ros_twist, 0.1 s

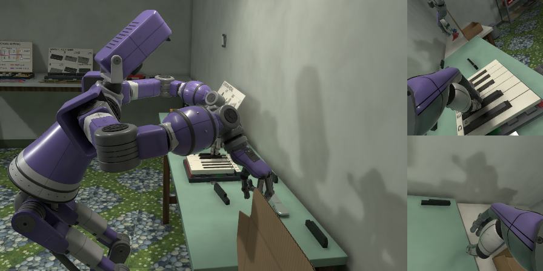R 499 -446 973, 0 -1 -100, 70 -71 0, 27, tips 15 26 125, 24 68 126, 6 68 125, -10 40 66. L 507 84 897, 0 0 -100, 1 100 0, 0, tips 15 -43 124, 24 -51 126, 6 -51 125, -10 -40 63. Base. Camera 191 -1229 1415, 19 93 -32, 98 -18 5

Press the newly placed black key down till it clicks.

right_twist: {linear: {x: 0.000, y: 0.000, z: 0.000}, angular: {x: 0.00, y: 0.00, z: 0.00}}
right_gripper: {position: 0.027}
right_thumb: {thumb_x: 0.000, thumb_y: 0.000, thumb_z: 0.000}
right_index: {index_x: 0.000, index_y: 0.000, index_z: 0.000}
right_middle: {middle_x: 0.000, middle_y: 0.000, middle_z: 0.000}
right_ring: {ring_x: 0.000, ring_y: 0.000, ring_z: 0.000}
left_twist: {linear: {x: 0.001, y: -0.002, z: -0.036}, angular: {x: 0.00, y: 0.00, z: 0.00}}
left_gripper: {position: 0.000}
left_thumb: {thumb_x: 0.000, thumb_y: 0.000, thumb_z: 0.000}
left_index: {index_x: 0.000, index_y: 0.000, index_z: 0.000}
left_middle: {middle_x: 0.000, middle_y: 0.000, middle_z: 0.000}
left_ring: {ring_x: 0.000, ring_y: -0.010, ring_z: 0.004}
cmd_vel: {linear: {x: 0.000, y: 0.000}, angular: {z: 0.00}}
